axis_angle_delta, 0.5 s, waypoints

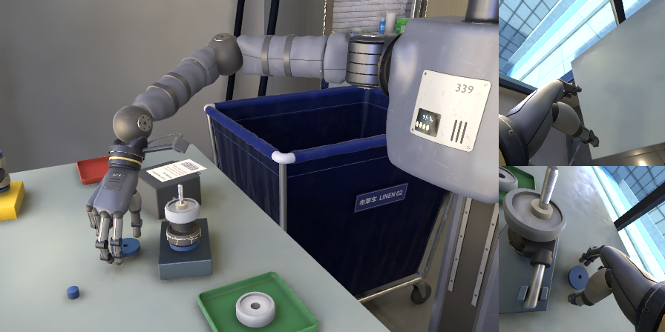R 609 -269 25, 0 0 -100, 70 72 0, 71, tips 15 4 124, 24 89 125, 6 89 125, -10 40 64, -22 41 57. L 466 362 229, 0 0 -100, -100 0 0, 96, tips 15 12 123, 21 -106 124, 4 -106 125, -13 -107 122, -28 -104 102. Base. Camera 764 430 465, -48 -79 -39, -85 52 -1

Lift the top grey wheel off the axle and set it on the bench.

right position: -2.2 2.1 9.1; rotation: 0.01 -0.01 -1.00 11.5; gripper: 7.1; thumb: 0.0 0.0 0.0; index: 0.0 0.0 0.0; middle: 0.0 0.0 0.0; ring: 0.0 0.0 0.1; little: 0.1 -0.1 0.2
left position: 0.0 0.0 0.0
base: 0.0 0.0 0.0
